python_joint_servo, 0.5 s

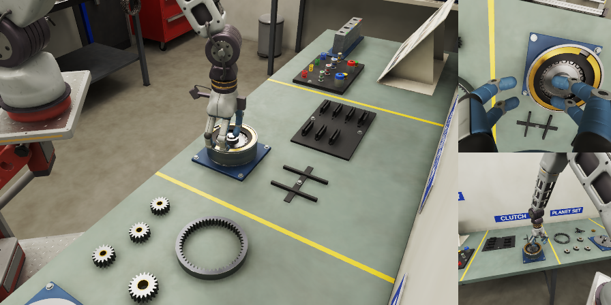R joints 19 38 113 -5 30 -75, 682 -172 967, -2 -4 -100, 49 87 -4, 51, tips 19 -34 135, 18 33 134, -18 34 135, -18 -34 134. Torso joints 538. Base. Camera 586 -927 1524, 11 78 -62, 99 -15 -1
arm.servo_j([0.324, 0.664, 1.970, -0.082, 0.516, -1.308])
arm.gripper.move(0.051)
arm.move_thumb(0.019, -0.034, 0.135)
arm.move_index(0.018, 0.033, 0.134)
arm.move_middle(-0.018, 0.034, 0.135)
arm.move_ring(-0.018, -0.034, 0.134)
torso.move(0.538)
base.move(0.000, 0.000, 0.000)

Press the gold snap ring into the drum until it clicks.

arm.servo_j([0.267, 0.652, 1.957, -0.035, 0.533, -1.294])
arm.gripper.move(0.089)
arm.move_thumb(0.019, -0.053, 0.146)
arm.move_index(0.018, 0.054, 0.146)
arm.move_middle(-0.018, 0.054, 0.147)
arm.move_ring(-0.018, -0.054, 0.146)
